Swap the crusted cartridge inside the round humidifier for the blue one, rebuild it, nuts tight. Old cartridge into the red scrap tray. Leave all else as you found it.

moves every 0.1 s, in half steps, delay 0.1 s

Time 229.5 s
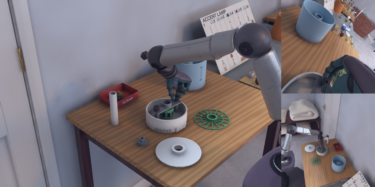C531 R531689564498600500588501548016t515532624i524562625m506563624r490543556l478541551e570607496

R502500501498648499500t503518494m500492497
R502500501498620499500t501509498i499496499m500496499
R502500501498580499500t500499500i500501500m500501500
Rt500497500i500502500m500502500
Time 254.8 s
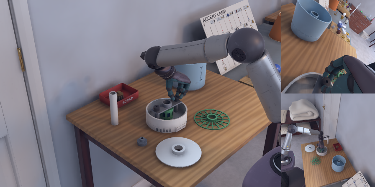C531 R531690564499600500581500559016t514531624i524562624m505562625r490543556l478542551e571605490

Rt505512497i499495499m500494498
Rt499500500i500499500m501500500
Rt500498500i500502500m500502500
Rt500498500
R502500501
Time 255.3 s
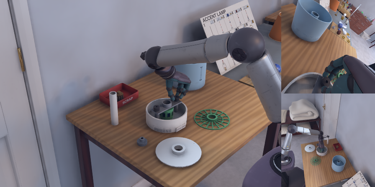C531 R531690564499600500580500560019t513529624i525563625m506564625r490543556l478542551e571605490

Rt501500500
R502492501500498500500t501497500i500503500m500503500
R502478501i500502500
R493458497502484501500t501493500i500506500m500507500r500499502l500499501
R474436495502460501500i500506500m501505500r500498506l501498505
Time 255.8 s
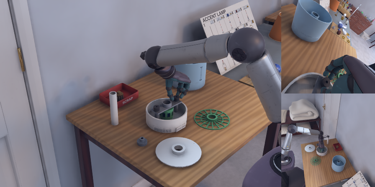C531 R530689564500600500580500560026t514526624i525566625m505567625r490543556l478542551e572604490

R447428488500436500500m501504500r500499504l500498504
R420432485500418500500i499503501r500497504l501498504
R398444482500410500500r500498504l501499504
R386456480500406500500l501500504
